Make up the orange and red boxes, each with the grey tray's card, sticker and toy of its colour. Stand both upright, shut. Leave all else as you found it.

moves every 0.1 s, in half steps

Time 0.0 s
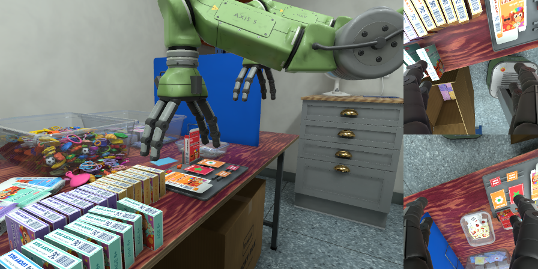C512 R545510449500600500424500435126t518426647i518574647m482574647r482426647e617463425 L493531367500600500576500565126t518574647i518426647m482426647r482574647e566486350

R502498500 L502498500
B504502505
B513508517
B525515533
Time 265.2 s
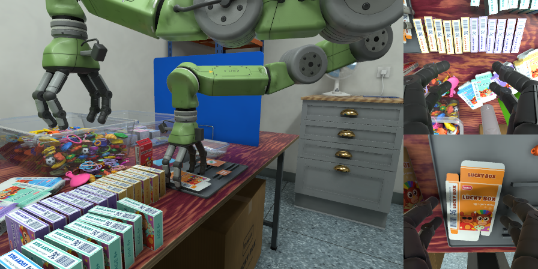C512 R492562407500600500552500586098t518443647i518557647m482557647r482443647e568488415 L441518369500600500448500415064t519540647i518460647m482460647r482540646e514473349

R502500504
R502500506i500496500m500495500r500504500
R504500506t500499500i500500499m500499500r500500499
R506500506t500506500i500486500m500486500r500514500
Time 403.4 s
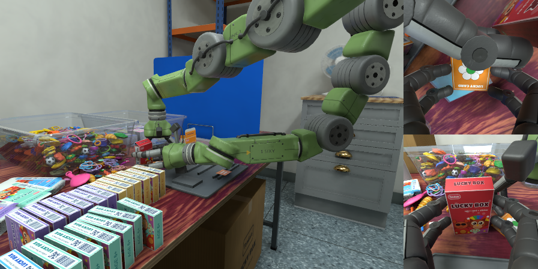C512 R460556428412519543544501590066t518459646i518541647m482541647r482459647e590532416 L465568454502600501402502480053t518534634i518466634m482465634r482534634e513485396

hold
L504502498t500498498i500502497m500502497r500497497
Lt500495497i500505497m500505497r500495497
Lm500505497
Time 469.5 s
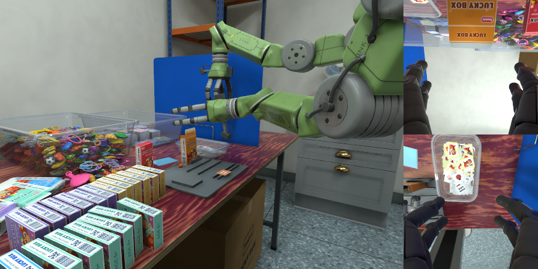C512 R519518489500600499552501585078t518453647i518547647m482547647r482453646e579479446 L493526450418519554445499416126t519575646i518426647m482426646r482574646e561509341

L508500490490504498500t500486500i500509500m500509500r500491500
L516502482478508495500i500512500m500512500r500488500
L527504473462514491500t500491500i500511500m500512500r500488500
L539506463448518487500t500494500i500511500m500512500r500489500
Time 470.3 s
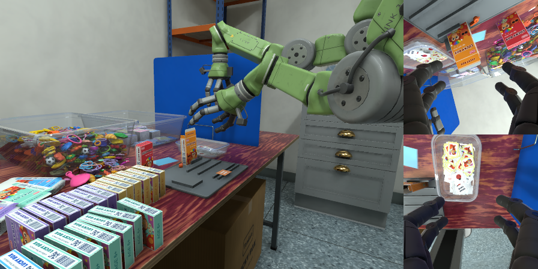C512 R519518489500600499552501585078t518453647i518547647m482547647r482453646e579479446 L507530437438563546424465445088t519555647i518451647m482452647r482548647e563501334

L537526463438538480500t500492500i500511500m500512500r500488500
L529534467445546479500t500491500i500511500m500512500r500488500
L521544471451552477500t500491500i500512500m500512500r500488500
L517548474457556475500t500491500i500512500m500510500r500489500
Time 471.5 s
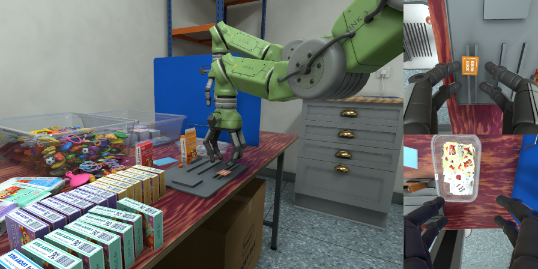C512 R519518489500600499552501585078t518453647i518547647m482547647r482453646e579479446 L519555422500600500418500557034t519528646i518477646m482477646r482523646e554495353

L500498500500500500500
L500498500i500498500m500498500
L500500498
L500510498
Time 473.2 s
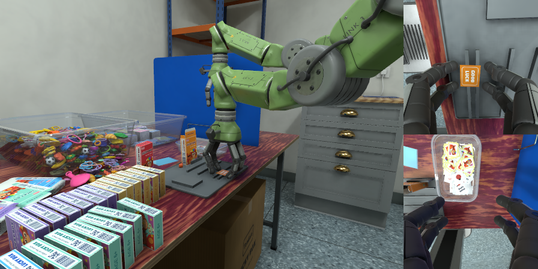C512 R519518489500600499552501585078t518453647i518547647m482547647r482453646e579479446 L519563421499600500418500557039t519527647i518473647m482473647r482527647e554497353

L502502498
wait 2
Lt500497500i500503500m500503500r500497500
L502500498t500495500i500505500m500505500r500495500
Lt500495500
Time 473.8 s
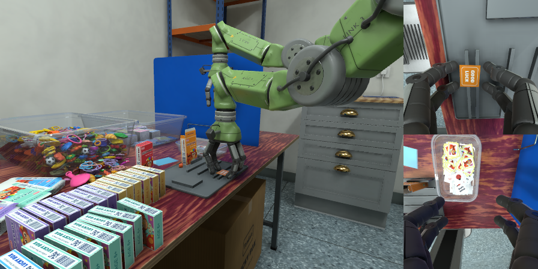C512 R519518489500600499552501585078t518453647i518547647m482547647r482453646e579479446 L519563421499600500418500557035t519525647i518474647m482475647r482526647e554497353

Lt500495500i500505500m500505500r500494500
Lt500499500i500502500m500502500r500497500
Li500502499r500498499
Lt500500499
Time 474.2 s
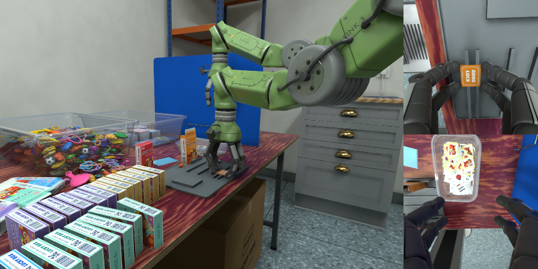C512 R519518489500600499552501585078t518453647i518547647m482547647r482453646e579479446 L519563421499600500418500557030t519522647i518476647m482477647r482524647e554497353

Lt500499499
Li500501500
hold
hold
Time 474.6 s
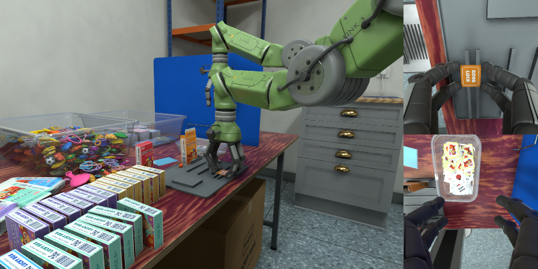C512 R519518489500600499552501585078t518453647i518547647m482547647r482453646e579479446 L519563421500600500418500557030t519522646i518476647m482478647r482524646e554497353

hold
L500496498
L500492498
L500484500
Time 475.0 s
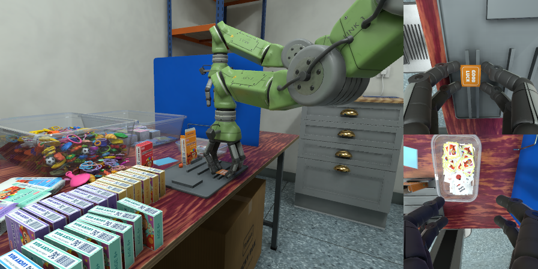C512 R519518489500600499552501585078t518453647i518547647m482547647r482453646e579479446 L519563421500600500418500557030t519522646i518476647m482477647r482523646e554497353

L498470502506490504500e504502490
L494454504514478512500t500499500
L490440504521462521500r500499500
L486428508529450525500
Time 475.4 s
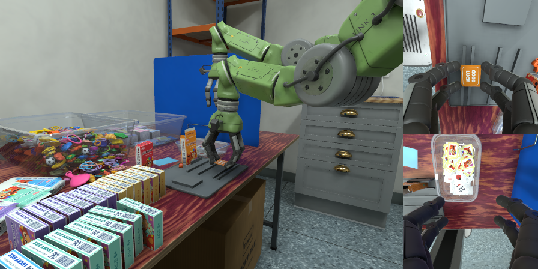C512 R519518489500600499552501585078t518453647i518547647m482547647r482453646e579479446 L517554423491599508411488543030t519522646i518476647m482477647r482523646e557497348

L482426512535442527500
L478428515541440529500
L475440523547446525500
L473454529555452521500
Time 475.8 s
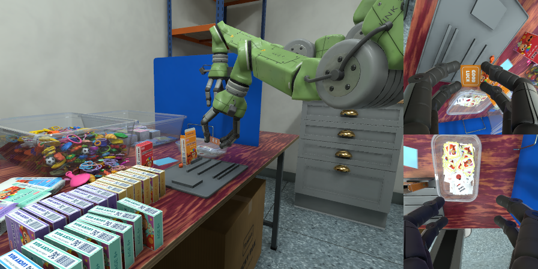C512 R519518489500600499552501585078t518453647i518547647m482547647r482453646e579479446 L512539427465589527407464497030t519522646i518476647m482477647r482524647e561498339

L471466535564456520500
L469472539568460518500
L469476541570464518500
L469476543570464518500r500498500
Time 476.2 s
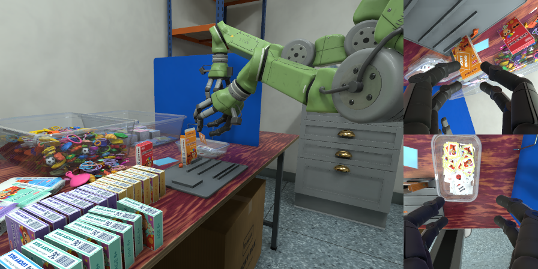C512 R519518489500600499552501585078t518453647i518547647m482547647r482453646e579479446 L504532436443565550419466452029t519522646i518477647m482478647r482523646e564502332

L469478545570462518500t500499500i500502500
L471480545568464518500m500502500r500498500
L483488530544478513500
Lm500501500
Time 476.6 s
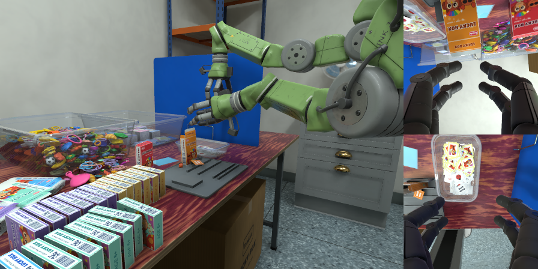C512 R519519489500600499552501585078t518453647i518547647m482547647r482453646e579479446 L498527444424534556437485424026t519521646i518479647m482479647r482521646e563507334

Li500502500m500501500r500499500
L502498498r500499500
L502498498500500500500t500504501i500497501m500497501r500503501
Lt500517504i500481504m500482504r500518504
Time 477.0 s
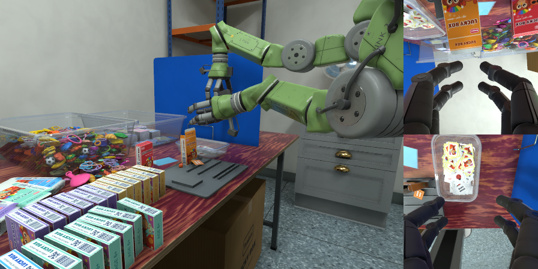C512 R519518489500600500552501585078t518453647i518547647m482547647r482453646e579479446 L498527444424533556437486423026t519522646i518480647m482480647r482521647e563507334

Lt500534505i500467504m500467504r500533504
Lt500543501i500454500m500454500r500546500
Lt500533497i500466497m500465497r500534497
Lt500519495i500476495m500476495r500524495
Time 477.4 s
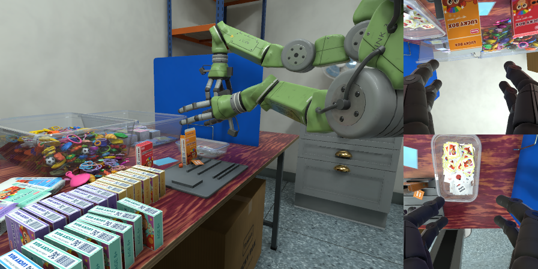C512 R519518489500600499552501585078t518453647i518547647m482547647r482453646e579479446 L498527445424533556437486423112t519565650i518437650m482437650r482563650e563507334

Lt500510497
hold
hold
L502500496496502494500t500499500i500501500m500501500r500499500
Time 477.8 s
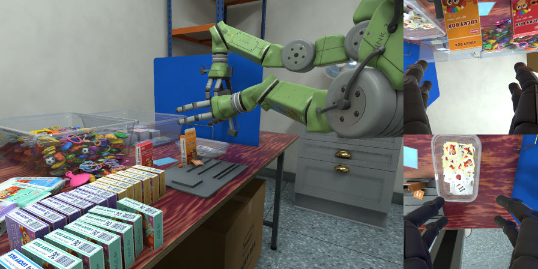C512 R519518489500600499552501585078t518453647i518547647m482547647r482453646e579479446 L498527444424533556437486423126t519575647i518426647m482427647r482574646e563507334

L504504492490504486500t500487500i500507500m500507500r500493500
L508508484483508476500i500512500m500512500r500488500
L512514480477510467500t500490499i500511500m500511500r500488500
L512514480473512461500t500494500i500511500m500511500r500489500
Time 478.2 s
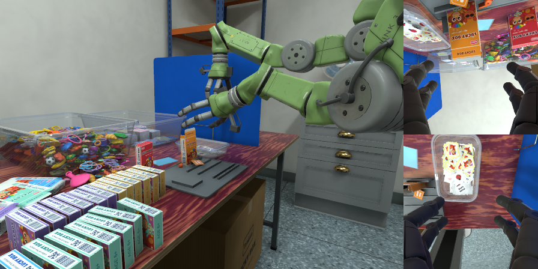C512 R519518489500600499552501585078t518453647i518547647m482547647r482453646e579479446 L500529442434551555432488428108t519562647i518437647m482438647r482563647e563504334

L512516480469514457500t500494500i500511500m500511500r500489500
L514518480469514455500t500495500i500511500m500511500r500488500
L514520482469512455500t500495500i500511500m500511500r500489500
L510522488465510457500t500494500i500511497m500511497r500488496
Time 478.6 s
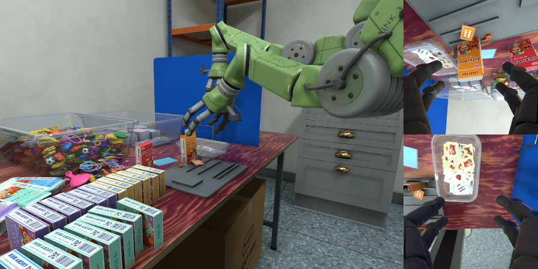C512 R519518489500600499552501585078t518453647i518547647m482547647r482453646e579479446 L503534438459579545422496437089t519555647i518450647m482450647r482549647e561500340

L506526494463508459500t500492500i500511493m500511493r500488492
L500530500459504463500t500491499i500512487m500512487r500487486
L496534504459502467500t500491497i500512486m500512486r500488487
L496534506463500471500t500491493i500511490m500511490r500490491
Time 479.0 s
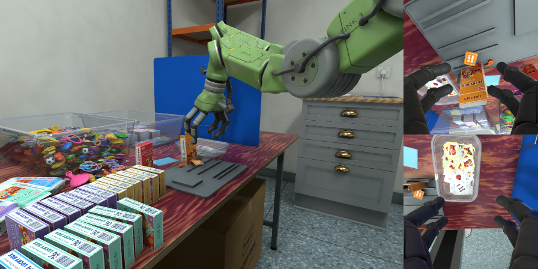C512 R519518489500600500552501585078t518453647i518547647m482547647r482453646e579479446 L504542437484596521419500441063t519545646i518466635m482466635r482533634e551493357

L496534506471500477500t500491490i500504495m500504495r500497496
L498530504480500486500t500489487i500503499m500503499r500497499
L498530502488500492500t500489490i500503500m500503500r500498500
L498530502492500496500t500491494
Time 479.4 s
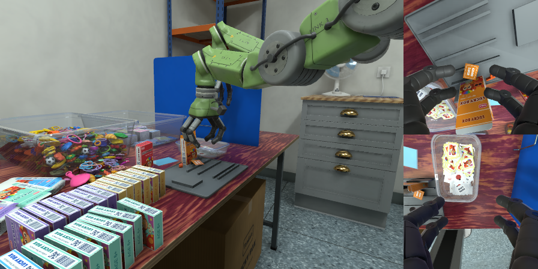C512 R519518489500600500552501585078t518453647i518547647m482547647r482453646e579479446 L503549438497600505419500441043t519531632i518472630m482472630r482528630e544489368

L498530502494500496500t500499503i500504499m500504499r500496499
L498528502496500496500t500496502i500515494m500515494r500485494
L498526502496500498500t500502499i500501500m500500501r500500501
L498520500t500499497i500497502m500497502r500503502
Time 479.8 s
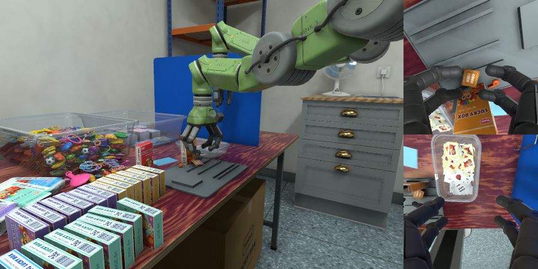C512 R519518489500600499552501585078t518453647i518547647m482547647r482453646e579479446 L503555438499600501419500441029t519527633i518481627m482481628r482519628e542489371

L500512500500500498500t500499498
Li500496501
L502500498500500500500
Lm500499500r500501500
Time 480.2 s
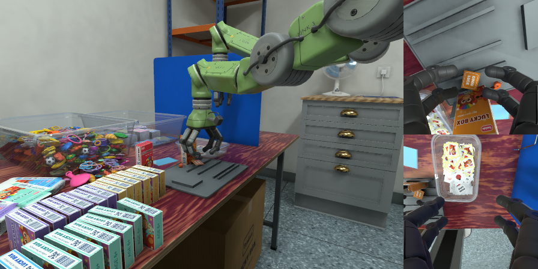C512 R519518489500600499552501585078t518453647i518547647m482547647r482453646e579479446 L503557439500600500419500441036t519526631i518474631m482475631r482525631e542489372

hold
L500500498
L498506500
L498512502500504500500
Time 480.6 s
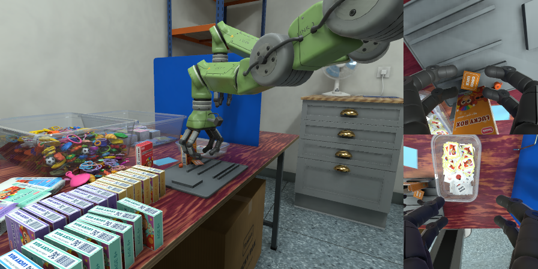C512 R519518489500600499552501585078t518453647i518547647m482547647r482453646e579479446 L502558439500600500419500441036t519526631i518474630m482474631r482526631e542489372

L496520502500506500500
L496524502500506500500
L498524500500504500500
L500520500
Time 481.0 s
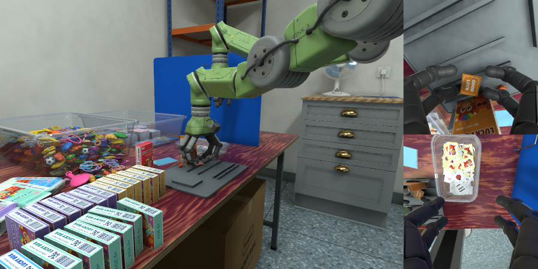C512 R519518489500600499552501585078t518453647i518547647m482547647r482453646e579479446 L502563439501600500417500444036t519526631i518474630m482474631r482526631e541490374

L500514498
L500508498
hold
hold
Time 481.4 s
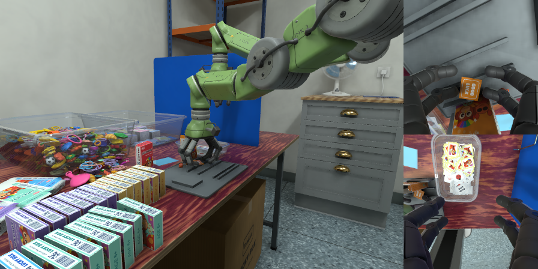C512 R519518489500600499552501585078t518453647i518547647m482547647r482453646e579479446 L502565439500600500417500444036t519526631i518474630m482474631r482526631e540491374

hold
L502500500
hold
L502502498
hold
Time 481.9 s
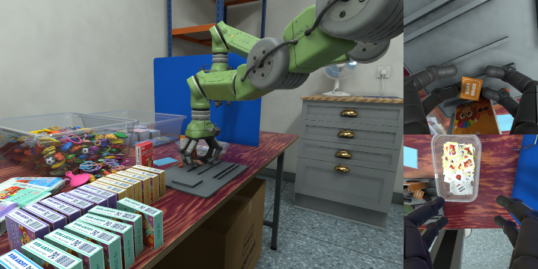C512 R519518489500600499552501585078t518453647i518547647m482547647r482453646e579479446 L502565440500600500417500444036t519526631i518474630m482474631r482526631e540491374

L502500498
hold
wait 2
Lt500495500i500505500m500505500r500495500
Li500510500
